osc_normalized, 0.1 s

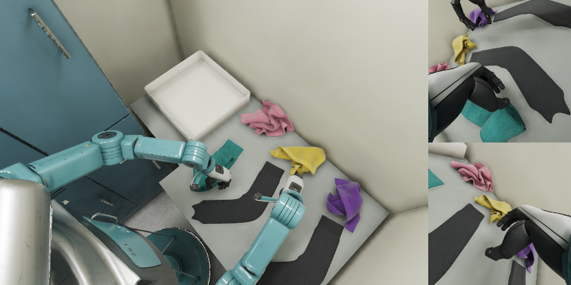R 541 -298 903, 0 0 -100, 100 0 0, 60, tips 15 9 124, 21 84 125, 4 84 125. L 429 -73 863, -30 12 -95, -62 72 29, 23, tips 15 -28 124, 21 -66 125, 4 -66 125. Base. Camera 266 -257 1744, 31 30 -90, 57 -82 -7

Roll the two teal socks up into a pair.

[0.000, 0.000, 0.000, 0.000, 0.000, 0.000, -0.24, 0.000, 0.000, 0.000, 0.000, 0.000, 0.000, 0.000, 0.000, 0.000, -0.034, -0.015, 0.003, -0.082, -0.058, -0.040, 0.51, 0.000, 0.000, 0.000, 0.000, 0.000, 0.000, 0.000, 0.000, 0.000, 0.000, 0.000, 0.000]
